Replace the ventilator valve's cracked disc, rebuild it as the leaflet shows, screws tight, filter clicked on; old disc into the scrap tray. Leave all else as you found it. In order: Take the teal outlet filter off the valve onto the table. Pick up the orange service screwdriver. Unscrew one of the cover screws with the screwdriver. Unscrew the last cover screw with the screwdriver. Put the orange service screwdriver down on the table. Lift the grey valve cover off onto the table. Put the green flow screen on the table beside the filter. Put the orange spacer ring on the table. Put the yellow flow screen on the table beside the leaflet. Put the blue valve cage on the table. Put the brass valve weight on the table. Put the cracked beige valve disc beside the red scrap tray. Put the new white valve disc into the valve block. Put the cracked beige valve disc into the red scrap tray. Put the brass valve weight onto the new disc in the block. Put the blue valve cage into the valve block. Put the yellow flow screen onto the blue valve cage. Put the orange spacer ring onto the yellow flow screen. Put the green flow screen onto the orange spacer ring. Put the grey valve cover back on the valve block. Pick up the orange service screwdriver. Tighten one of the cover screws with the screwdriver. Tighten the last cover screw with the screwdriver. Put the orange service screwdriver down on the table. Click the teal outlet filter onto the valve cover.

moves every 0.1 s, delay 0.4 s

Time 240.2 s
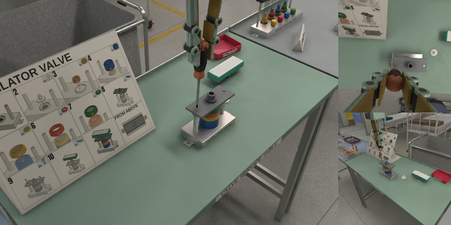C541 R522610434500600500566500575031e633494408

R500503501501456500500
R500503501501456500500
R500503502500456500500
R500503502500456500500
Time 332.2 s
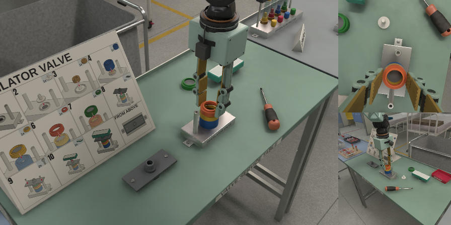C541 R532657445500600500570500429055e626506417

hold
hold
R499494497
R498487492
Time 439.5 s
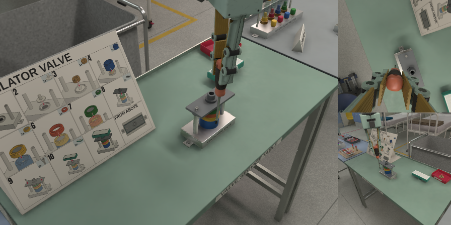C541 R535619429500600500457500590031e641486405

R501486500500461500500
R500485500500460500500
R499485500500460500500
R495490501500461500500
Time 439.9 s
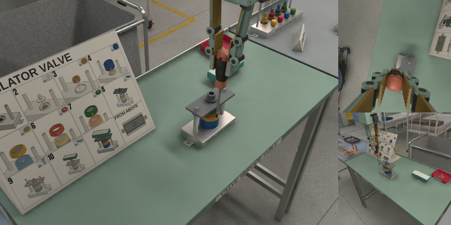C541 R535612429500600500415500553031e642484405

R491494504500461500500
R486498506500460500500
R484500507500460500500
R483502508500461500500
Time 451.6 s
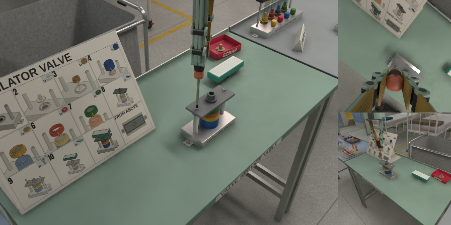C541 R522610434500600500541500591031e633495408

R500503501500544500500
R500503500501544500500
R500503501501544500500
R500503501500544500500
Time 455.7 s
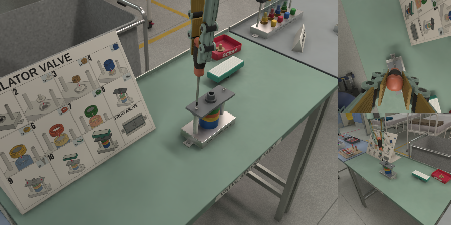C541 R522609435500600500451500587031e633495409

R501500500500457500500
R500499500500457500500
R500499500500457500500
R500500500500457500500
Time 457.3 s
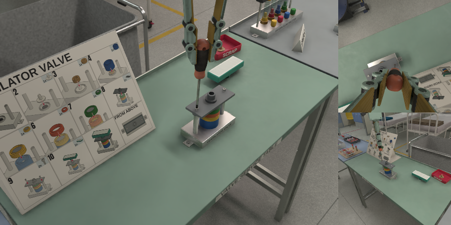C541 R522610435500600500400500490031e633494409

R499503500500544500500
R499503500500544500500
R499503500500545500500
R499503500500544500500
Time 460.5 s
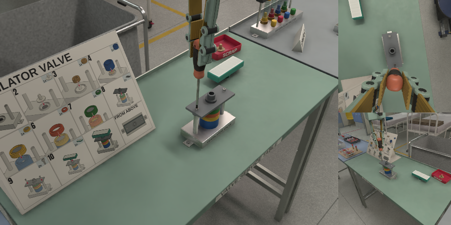C541 R522611435500600500545500411031e633495409

R500500500500458500500
R500500500500457500500
R500499500500457500500
R500499500500457500500
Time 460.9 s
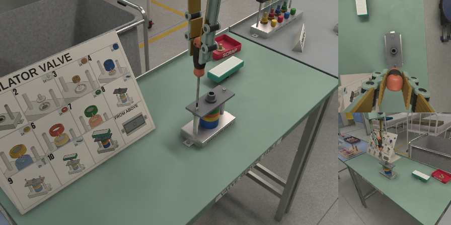C541 R522609435500600500565500424031e633495409

R501500500500458500500
R501500500500457500500
R500500500500457500500
R500500500500457500500
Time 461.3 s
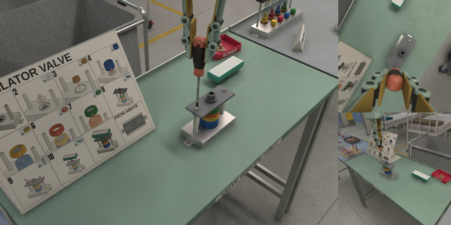C541 R522609435500600500597500476031e633495409

R500500500500457500500
R500500500500457500500
R500499500500457500500
R500500500500457500500
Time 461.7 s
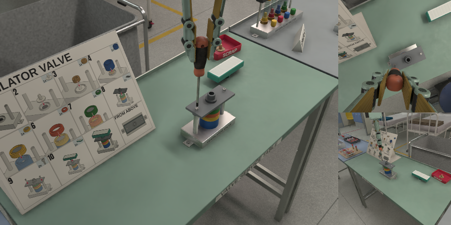C541 R522609435500600500593500536031e633495409

R500500500500457500500
R500500500500457500500
R501499500500457500500
R501499500500457500500
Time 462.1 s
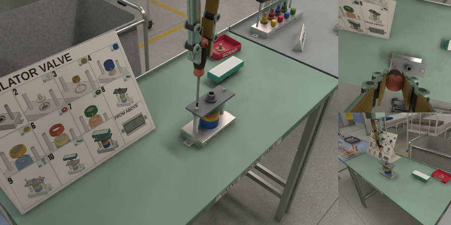C541 R522609435500600500554500584031e633495409

R500500500500457500500
R500500500501457500500
R500500500501457500500
R500499500500457500500
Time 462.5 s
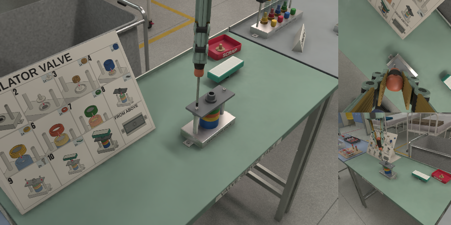C541 R522609435500600500496500600031e633495409

R500500500500456500500
R500500500500457500500
R501499500500457500500
R500499500500457500500
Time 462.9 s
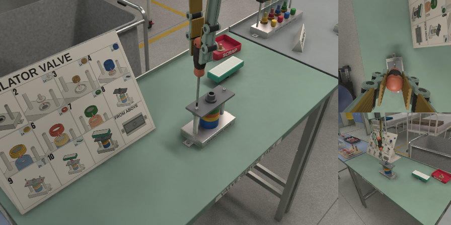C541 R522609435500600500438500579031e633495409

R500500500500457500500
R500500500500457500500
R500500500500457500500
R500500500500457500500
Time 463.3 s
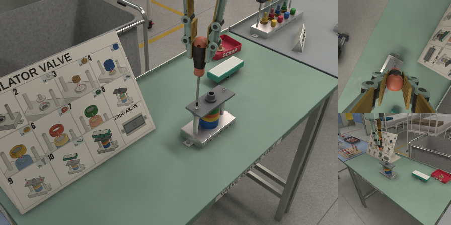C541 R522609435500600500404500528031e633494409

R500500500500458500500
R500503500500471500500
R500507500
R500507500500511500500
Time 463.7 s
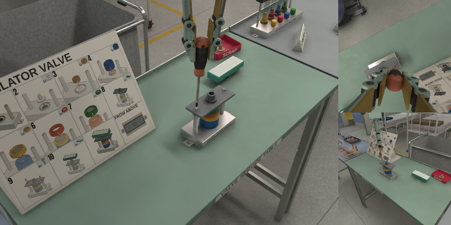C541 R522609435500600500406500467031e633495409

R500503500500530500500
R500503500500541500500
R500503500500544500500
R500503500500544500500
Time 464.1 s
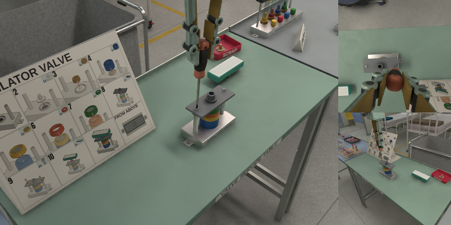C541 R522611435500600500414500449031e633495409

R500503500500544500500
R500503500500544500500
R500503499500544500500
R499503499500544500500
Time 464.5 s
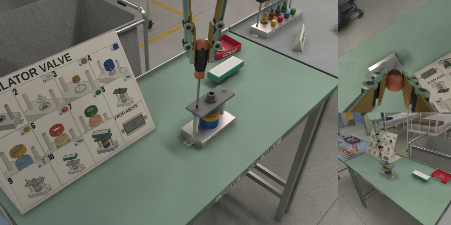C541 R522611435500600500400500505031e633495409

R499503500500544500500
R499503500500544500500
R499503500500545500500
R499503500500544500500
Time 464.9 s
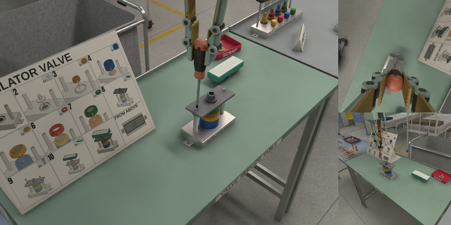C541 R522611435500600500422500563031e633495409

R499503500500544500500
R499503500500544500500
R499503500500544500500
R499503500500544500500
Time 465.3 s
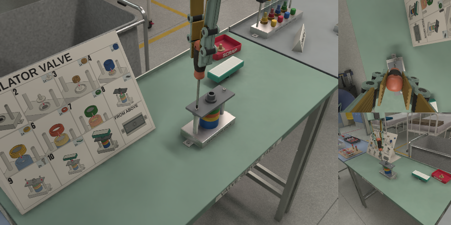C541 R522611434500600500473500596031e633495409

R500503500500544501500
R500503501500544500500
R499503501500544500500
R499503501500544500500
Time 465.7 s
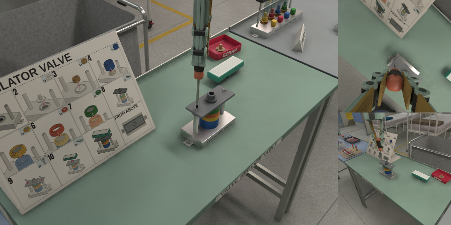C541 R522611434500600500535500594031e632495409

R499503500501544500500
R500503501501544500500
R499503501500544500500
R500503501500544500500
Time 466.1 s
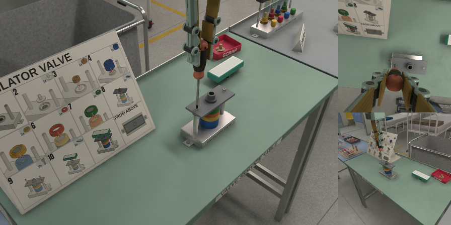C541 R522611435500600499583500556031e633495409

R500503501500544500500
R500503501501544500500
R500503501500544500500
R500503501500544500500
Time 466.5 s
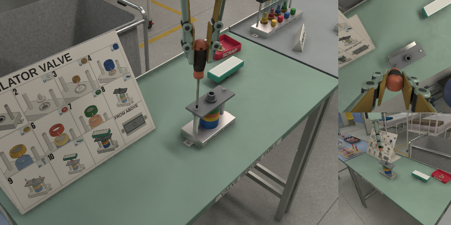C541 R522611435500600499600500497031e632496409

R500503501500544500500
R501503500501544500500
R501503500501534500500
hold
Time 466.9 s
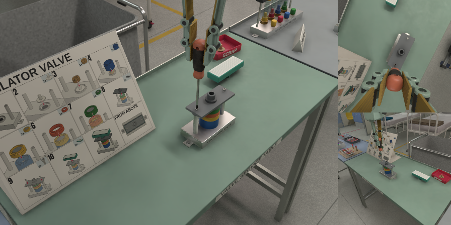C541 R522611435500600499580500440031e632496409

R499503501500504500500
hold
hold
R500500500
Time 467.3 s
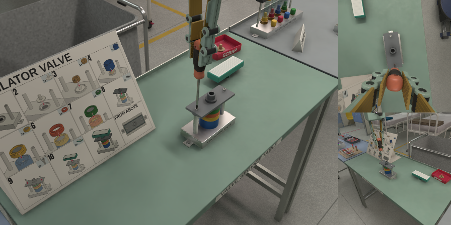C541 R522611435500600500546500411031e633495409

R500496500
R500494500500490500500
R500495500500473500500
R500499500500460500500
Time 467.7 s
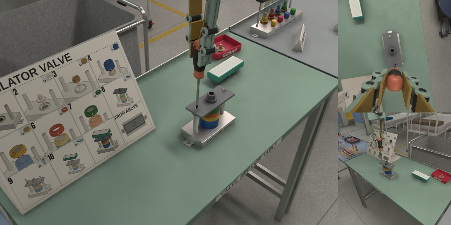C541 R522611435500600500545500411031e633495409

R500500500500457500500
R500500500500457500500
R500500500500457500500
R500500500500458500500
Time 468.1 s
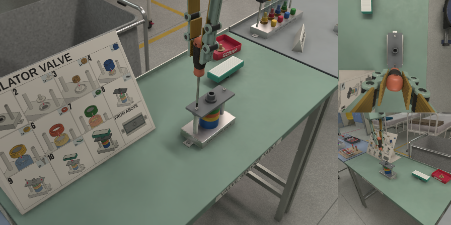C541 R522609435500600500572500430031e633495409

R500499500500458500500
R500499500501457500500
R500500500501457500500
R500500500500457500500
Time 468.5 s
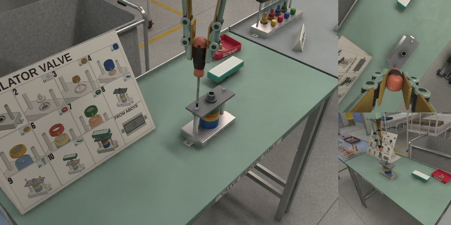C541 R522609435500600500599500485031e633495409

R500500500500457499500
R501500500500457499500
R501500500500457500500
R500500500500457500500
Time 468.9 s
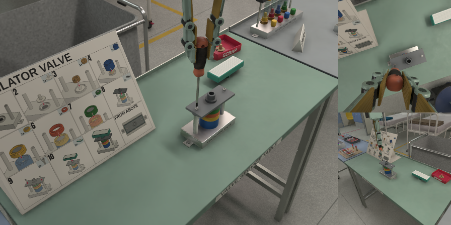C541 R522609435500600500589500545031e633495409

R500499500500457500500
R500500500500457500500
R501500500500457500500
R500500500500457500500
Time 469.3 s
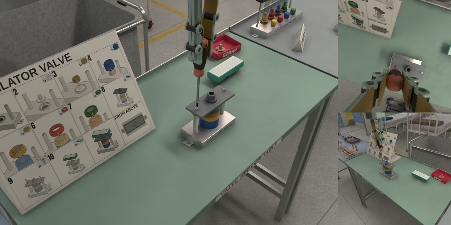C541 R522609435500600500546500589031e633495409

R500500500500457500500
R500499500500457500500
R500500500500457500500
R500499500500457500500
